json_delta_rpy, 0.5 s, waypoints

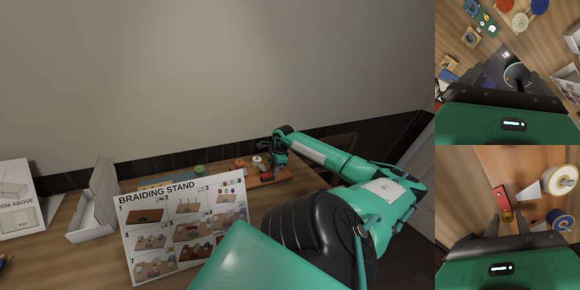R 255 -738 93, 1 0 -100, 67 -74 0, 37. L 624 336 377, 0 0 -100, 0 -100 0, 110. Base. Head -53 35. Camera 106 -72 683, 49 -65 -58, -80 -60 0

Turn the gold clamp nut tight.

{"right": {"position": {"x": -0.2, "y": 0.0, "z": -0.7}, "rotation": {"roll": -0.1, "pitch": 0.0, "yaw": 60.9}}, "left": {"position": {"x": 0.2, "y": 0.0, "z": -0.1}}, "base": {"forward": 0.0, "left": 0.1, "turn_left": 0.0}}
